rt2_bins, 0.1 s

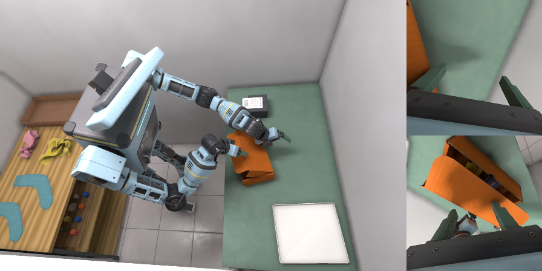R 521 7 181, 45 28 -85, -87 36 -34, 70. L 699 110 105, 59 9 -80, 79 13 59, 108. Base. Camera 652 -474 1229, -26 45 -85, 96 20 -19

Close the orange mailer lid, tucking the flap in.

0 128 129 124 128 128 128 93 128 128 128 128 128 128 3 128 128 128
